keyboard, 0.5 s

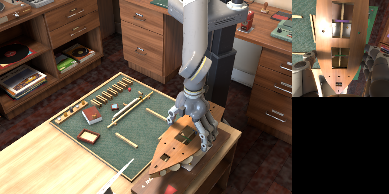R 138 823 781, 1 100 -1, 77 -1 -64, 141, tips 0 -83 177, 30 79 178, 0 81 179, -30 80 178. Base. Camera 1806, -2 64 76, 100 2 0

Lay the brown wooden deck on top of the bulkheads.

> f10 e1 x15
